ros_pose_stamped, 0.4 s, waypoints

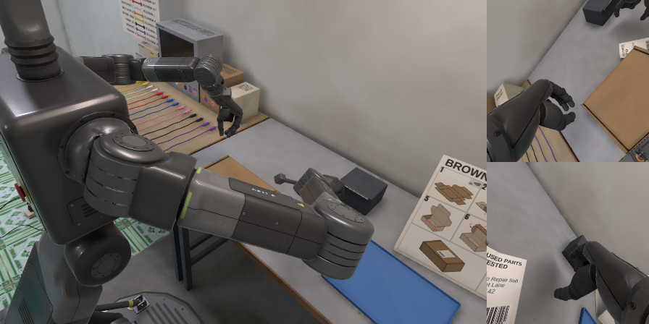R 585 -256 858, 27 -13 -96, 93 31 22, 47, tips 15 4 125, 15 87 125, 6 44 74, -10 40 66, -22 39 59. L 483 100 973, -25 7 -97, -94 24 26, 8, tips 15 -35 124, 24 -58 125, 6 -58 125, -10 -41 66, -21 -39 60. Base. Camera -112 -578 1555, 56 55 -61, 73 -68 6
right_pose: {position: {x: 0.5854, y: -0.2556, z: 0.8576}, orientation: {x: 0.589, y: 0.795, z: 0.029, w: 0.146}}
right_gripper: {position: 0.0465}
right_thumb: {thumb_x: 0.0149, thumb_y: 0.0041, thumb_z: 0.1254}
right_index: {index_x: 0.0152, index_y: 0.0874, index_z: 0.1254}
right_middle: {middle_x: 0.0061, middle_y: 0.0438, middle_z: 0.0742}
right_ring: {ring_x: -0.0099, ring_y: 0.0398, ring_z: 0.0658}
right_little: {little_x: -0.0216, little_y: 0.0392, little_z: 0.0594}
left_pose: {position: {x: 0.4831, y: 0.1004, z: 0.9734}, orientation: {x: 0.606, y: -0.785, z: -0.104, w: 0.077}}
left_gripper: {position: 0.0077}
left_thumb: {thumb_x: 0.0153, thumb_y: -0.0353, thumb_z: 0.1238}
left_index: {index_x: 0.0240, index_y: -0.0579, index_z: 0.1252}
left_middle: {middle_x: 0.0059, middle_y: -0.0581, middle_z: 0.1251}
left_ring: {ring_x: -0.0095, ring_y: -0.0406, ring_z: 0.0665}
left_little: {little_x: -0.0210, little_y: -0.0392, little_z: 0.0598}
base: {forward: 0.0000, left: 0.0000, turn_left: 0.000}

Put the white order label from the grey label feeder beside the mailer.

right_pose: {position: {x: 0.5711, y: -0.2189, z: 0.8602}, orientation: {x: 0.529, y: 0.836, z: -0.095, w: 0.114}}
right_gripper: {position: 0.0290}
right_thumb: {thumb_x: 0.0148, thumb_y: 0.0172, thumb_z: 0.1243}
right_index: {index_x: 0.0152, index_y: 0.0750, index_z: 0.1253}
right_middle: {middle_x: 0.0060, middle_y: 0.0438, middle_z: 0.0741}
right_ring: {ring_x: -0.0099, ring_y: 0.0399, ring_z: 0.0656}
right_little: {little_x: -0.0213, little_y: 0.0384, little_z: 0.0586}
left_pose: {position: {x: 0.4831, y: 0.0999, z: 0.9734}, orientation: {x: 0.606, y: -0.785, z: -0.104, w: 0.077}}
left_gripper: {position: 0.0078}
left_thumb: {thumb_x: 0.0154, thumb_y: -0.0351, thumb_z: 0.1239}
left_index: {index_x: 0.0236, index_y: -0.0587, index_z: 0.1251}
left_little: {little_x: -0.0208, little_y: -0.0392, little_z: 0.0599}
base: {forward: -0.0001, left: 0.0000, turn_left: 0.000}
